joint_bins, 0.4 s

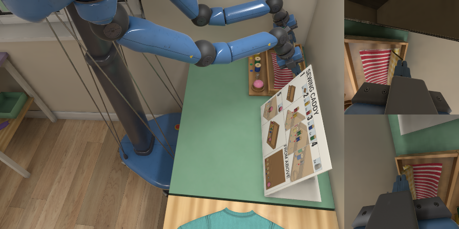R joints -28 43 44 -16 -61 123, 711 64 112, 51 0 -86, -86 -1 -51, 2. L joints 8 28 70 5 -68 81, 711 290 111, 51 0 -86, 86 0 51, 2. Torso joints 693. Base. Camera 432 -854 1026, -21 58 -79, 98 15 -15

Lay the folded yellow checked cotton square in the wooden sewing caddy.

123 109 141 135 119 131 0 129 109 137 126 123 126 0 128 128 128 128
